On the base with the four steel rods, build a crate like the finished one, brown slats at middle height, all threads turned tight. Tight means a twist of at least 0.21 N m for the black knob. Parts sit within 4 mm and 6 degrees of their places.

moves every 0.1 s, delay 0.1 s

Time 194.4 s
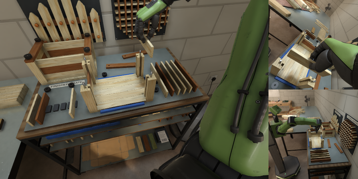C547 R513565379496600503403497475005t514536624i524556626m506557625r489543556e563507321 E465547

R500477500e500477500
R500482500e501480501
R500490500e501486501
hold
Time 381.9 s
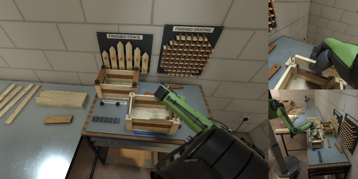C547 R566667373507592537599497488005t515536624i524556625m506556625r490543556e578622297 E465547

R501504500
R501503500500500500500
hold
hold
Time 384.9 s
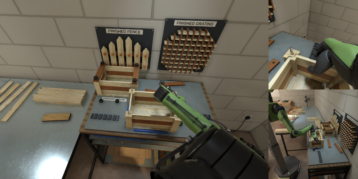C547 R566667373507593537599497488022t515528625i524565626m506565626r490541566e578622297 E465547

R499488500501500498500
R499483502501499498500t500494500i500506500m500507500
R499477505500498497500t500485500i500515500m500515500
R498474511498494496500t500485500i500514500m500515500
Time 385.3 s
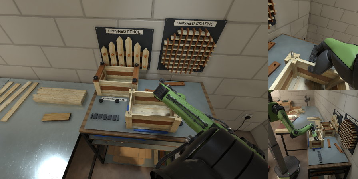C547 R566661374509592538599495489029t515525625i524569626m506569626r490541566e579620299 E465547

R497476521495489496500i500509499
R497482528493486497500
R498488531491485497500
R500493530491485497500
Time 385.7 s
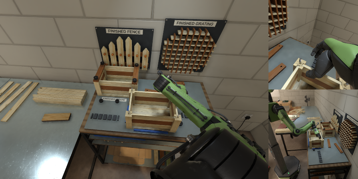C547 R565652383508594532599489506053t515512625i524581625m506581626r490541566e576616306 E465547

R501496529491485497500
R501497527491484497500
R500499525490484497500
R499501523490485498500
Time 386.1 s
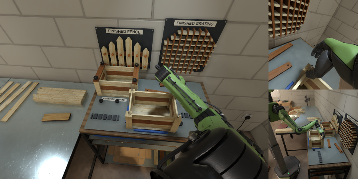C547 R565651394506598521596488527054t515512625i524581625m506582626r490541566e573615311 E465547

R497503522491485498500
R494504521492484498500
R491505521493483499500
R489505520494483499500
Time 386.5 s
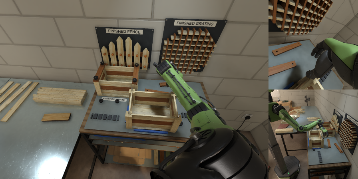C547 R563652404506600507585491553054t515512625i524581625m506582626r490541566e565613318 E465547

R487504519494483499500
R485504519495483499500
R486503519495483498500
R487502518496483498500
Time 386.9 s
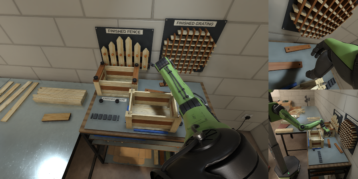C547 R558654412507600500568496573054t515512625i524581625m506582626r490541566e557611323 E465547

R487501517496483497500
R488501517496482496500
R489500516497483496500
R491499515497484496500
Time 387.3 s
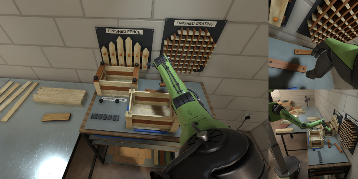C547 R553655420512599495547498588054t515512625i524581625m506582626r490541566e551608328 E465547

R493499513498486496500
R494499510498488496500
R496499507499491497500
R497498505500494498500
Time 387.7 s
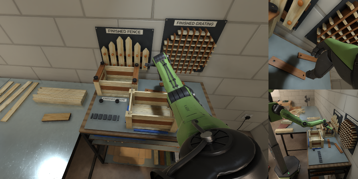C547 R550654425519598495528500596054t515512625i524581625m506582626r490541566e547604331 E465547

hold
hold
R500500500500500500500
hold
hold
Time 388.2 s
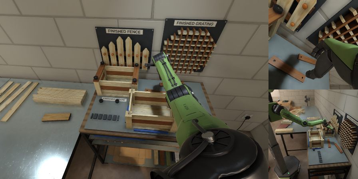C547 R550654426520598496525499597054t515512625i524581625m506582626r490541566e546604331 E465547

R500501500
R500506500e500506500
R500512500e500514500
R500519500e500520500
R500525500e499521500
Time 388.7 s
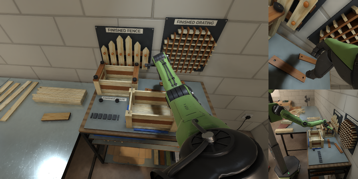C547 R550654426520598496525499597054t515512625i524581625m506582626r490541566e546605331 E465547

R500526500e499521500
R499523500e499521500
R499521500e499521500
R499521500e500521500
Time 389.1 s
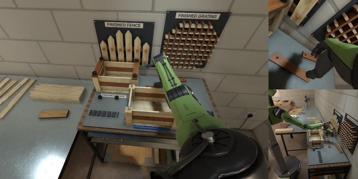C547 R550656426520598496525499597054t515512625i524581625m506582626r490541566e546605331 E465547

R500522500e500521500
R500521500e500521500
R500521500e500521500
R500520500e500521500
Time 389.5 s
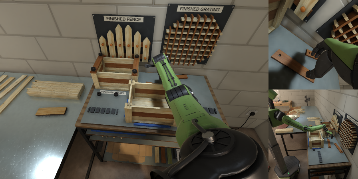C547 R550656426520598496525499597054t515512625i524581625m506582626r490541566e546605331 E465547

R500520500e500521500
R500517500e500520500
R500511500e501516501
hold
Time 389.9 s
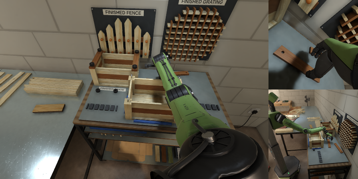C547 R550655426520598496525499597054t515512625i524581625m506582626r490541566e546604331 E465547

hold
hold
hold
hold
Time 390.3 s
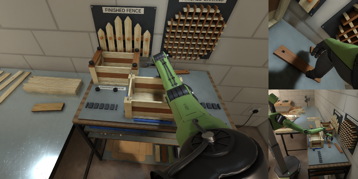C547 R550654426520598496525499597054t515512625i524581625m506582626r490541566e546604331 E465547

R499495501
R499492501499499499500
R500503501499499500500
R500518500500499501500
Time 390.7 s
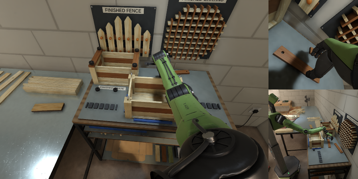C547 R550653426521598495524500597054t515512625i524581625m506582626r490541566e546603332 E465547

R500521500500499501500
R501516499
R500510499
R499507499500500501500
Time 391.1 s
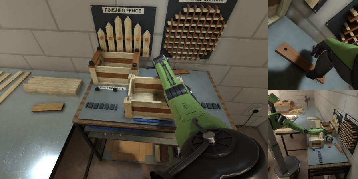C547 R550660426520598495523500597054t515512625i524581625m506582626r490541566e545603332 E465547

R500504500
hold
hold
hold
R500504500501500500500
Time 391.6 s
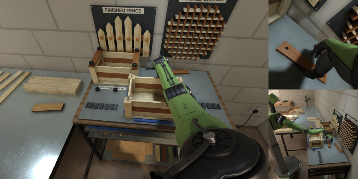C547 R550661426519598495523501597054t515512625i524581625m506582626r490541566e544603332 E465547

R500509500
R500511499501500501500
R499510500
R500510499500500501500
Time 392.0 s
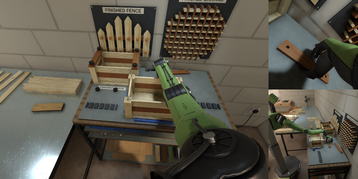C547 R550665426518598496523499597054t515512625i524581625m506582626r490541566e544604332 E465547

R500507500
R500504500
hold
hold
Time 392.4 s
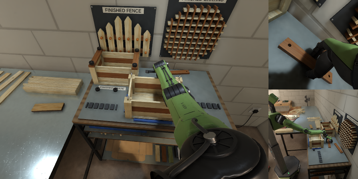C547 R550668426517598496523500597054t515512625i524581625m506582626r490541566e543603332 E465547

Rt500505500i500496501m500495500
Rt500506500i500495501m500494500
Rt500506500i500495500m500494500
Rt500505500i500494500m500494500
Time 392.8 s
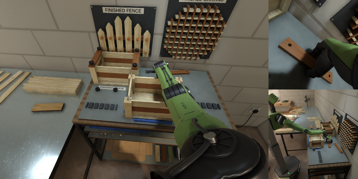C547 R550667426517598496523500597044t515517625i524576626m506576626r490541566e543603332 E465547

Rt500504500i500493500m500494500
Rt500504500i500494500m500494500
Rt500505500i500493500m500494500
R500500500500500500500t500503499i499497499m500498499
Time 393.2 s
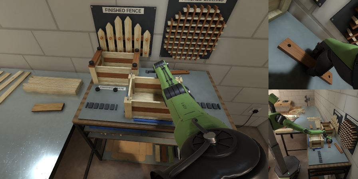C547 R550667426517598496523500597035t515520625i524570626m506570626r490541566e543603332 E465547

Rt500508498i499496499m500497498r500500499
Rt501514497i499495498m500495497r500500497
Rt501515497i499494498
Ri499493498m500494498r500500497
R499499500r500500497
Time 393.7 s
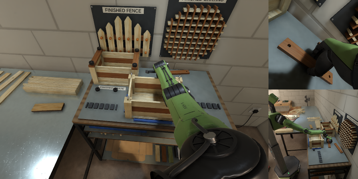C547 R550668426517598496523500597033t515521624i524570625m507570625r490541562e543603332 E465547

hold
Rr500500497
R500499500
R500496500r500501497
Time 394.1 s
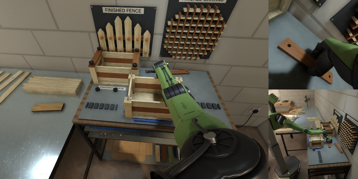C547 R550667426517598496523500597033t515521624i524570625m507570625r490541559e543603332 E465547

R500492500500500499500
R501487500500500498500
R505484501501500498500r500501499
R518484503504501497500
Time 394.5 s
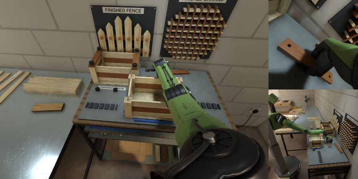C547 R551662427519598497523499597033t515521624i524570625m507570625r490542557e545604331 E465547

R531486506506501496500
R541483509509501495500
R544480510511501494500
R543475511513499494500
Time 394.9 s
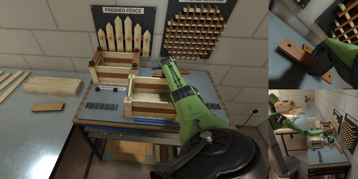C547 R567655430526596508524485596033t515521624i524570625m507570625r490542556e554604329 E465547

R539470512515497494500
R530467512516496495500
R522465512516494496500
R521462511516493495500
